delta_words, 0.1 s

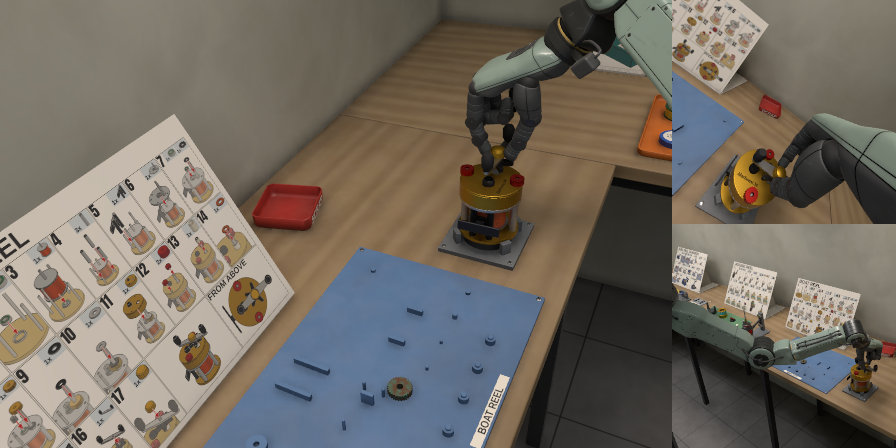R 197 487 820, -2 100 1, -86 -2 50, 7, tips 20 37 149, 21 74 150, 8 53 79, -13 50 70. Base. Camera 635, -5 60 80, 100 8 0

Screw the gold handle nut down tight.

R left 1 open 7t497495500i502505500m500500504r500499502 B500500500
